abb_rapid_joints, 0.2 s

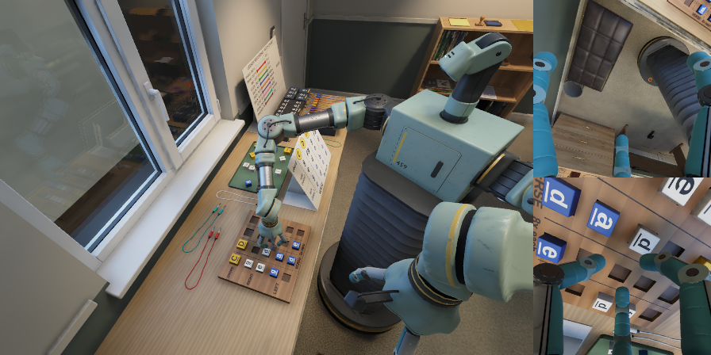R joints 83 39 -116 92 -117 71 -85, 495 -246 881, -2 -1 -100, 52 -85 0, 44, tips 0 -30 146, 26 15 146, -26 15 147. L joints 126 25 -107 63 -109 131 -101, 559 209 1352, 0 0 -100, 0 -100 0, 142, tips 0 82 147, 71 -41 147, -71 -41 147. Torso joints 492. Base. Camera 776 196 1820, -37 -58 -73, -81 59 -6
T_ROB_R: MoveAbsJ [82.7,38.8,-116.4,91.8,-117.0,70.8,-84.6], vmax, fine, tool0;
T_ROB_R: g_MoveTo 44.1;
T_ROB_R: Set_thumb [0.0,-29.6,146.4];
T_ROB_R: Set_index [26.2,15.3,146.4];
T_ROB_R: Set_middle [-26.0,15.3,147.2];
T_ROB_L: MoveAbsJ [125.7,25.4,-106.6,63.3,-109.0,131.0,-101.0], vmax, fine, tool0;
T_ROB_L: g_MoveTo 142.1;
T_ROB_L: Set_thumb [0.0,82.0,146.6];
T_ROB_L: Set_index [71.1,-41.1,146.5];
T_ROB_L: Set_middle [-71.1,-41.1,146.5];
Set_torso [491.6];
Set_base [0.0,0.0,0.0];

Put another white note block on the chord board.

T_ROB_R: MoveAbsJ [82.3,50.4,-116.9,100.2,-121.5,70.1,-73.3], vmax, fine, tool0;
T_ROB_R: Set_thumb [0.0,-29.7,146.4];
T_ROB_R: Set_index [26.3,15.4,146.3];
T_ROB_R: Set_middle [-26.1,15.5,147.1];
T_ROB_L: MoveAbsJ [125.7,25.4,-106.6,63.2,-109.0,131.0,-101.0], vmax, fine, tool0;
Set_base [0.0,0.1,0.0];
